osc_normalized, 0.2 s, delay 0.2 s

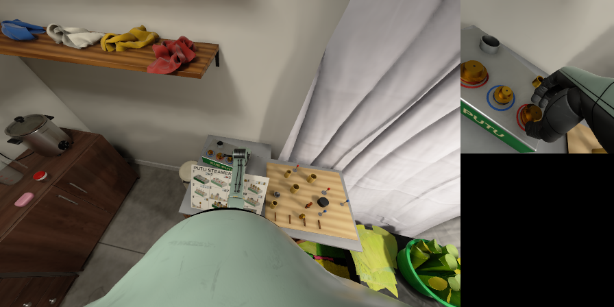R 690 -97 891, 0 -1 -100, 92 -39 0, 41, tips 19 26 148, 31 86 150, 8 86 150, -13 49 79. Base. Camera 103 30 1767, 60 -6 -80, -7 -100 2

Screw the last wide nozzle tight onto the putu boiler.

[0.001, -0.004, -0.005, -0.001, -0.005, 0.319, 0.29, 0.000, 0.000, 0.000, 0.000, 0.000, 0.000, 0.000, 0.000, 0.000, 0.000, 0.000, 0.000, 0.000, 0.000, 0.000]
